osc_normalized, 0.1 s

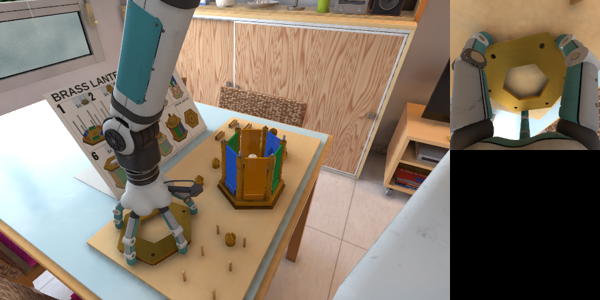R 528 215 22, 0 0 -100, 15 99 0, 158, tips 0 -89 146, 81 -26 146, 50 69 146, -51 70 146, -86 -27 145. Camera 146 330 488, 63 -52 -58, -64 -77 -1

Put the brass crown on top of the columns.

[0.000, 0.002, 0.000, 0.000, 0.000, 0.000, -0.95, 0.000, 0.022, 0.009, -0.019, 0.004, 0.006, -0.012, -0.020, 0.008, 0.011, -0.013, 0.008, 0.050, 0.016, 0.012]
